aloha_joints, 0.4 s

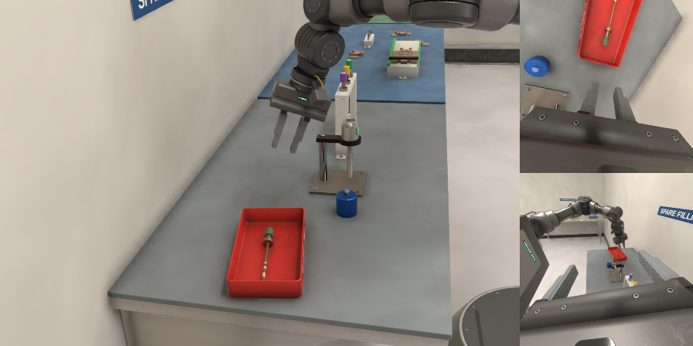R joints 66 71 -32 137 -33 23 -87, 396 -176 444, 21 97 -15, 96 -16 24, 110. L joints 110 37 -116 86 -69 -2 60, 656 360 175, 34 11 -93, 92 18 35, 28. Torso joints 720. Camera 437 1433 662, 22 -87 -45, -97 -22 -6
[1.923, 0.644, -2.028, 1.497, -1.204, -0.038, 1.040, 0.25, 1.155, 1.232, -0.552, 2.385, -0.577, 0.403, -1.520, 1.00, 0.720]

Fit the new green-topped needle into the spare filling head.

[2.032, 0.541, -1.992, 1.525, -1.230, 0.159, 1.214, 0.32, 1.154, 1.233, -0.552, 2.384, -0.576, 0.403, -1.520, 1.00, 0.720]
